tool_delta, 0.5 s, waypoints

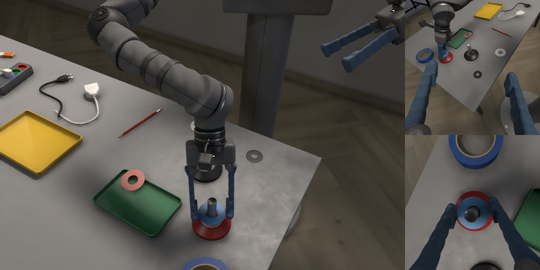R 19 650 447, 3 91 -42, -100 1 -7, 59. L 302 414 698, -84 52 -17, -1 31 95, 124. Camera 702, 0 69 73, 100 0 0

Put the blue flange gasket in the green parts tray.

R524535423498502504497
